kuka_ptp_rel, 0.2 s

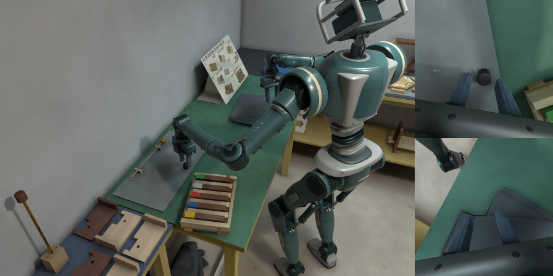R joints 66 10 -72 83 -104 103 -102, 428 8 141, -19 3 -98, 14 99 0, 40. L joints -11 59 14 88 -120 90 -88, 334 560 45, 0 0 -100, -98 -18 0, 41. Torso joints 422. Base. Camera -663 980 989, 70 -38 -60, -50 -87 -3

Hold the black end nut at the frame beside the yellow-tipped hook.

L: PTP_REL {A1 0.91, A2 -1.54, A3 -0.80, A4 -1.17, A5 -1.59, A6 -0.62, A7 -0.85}
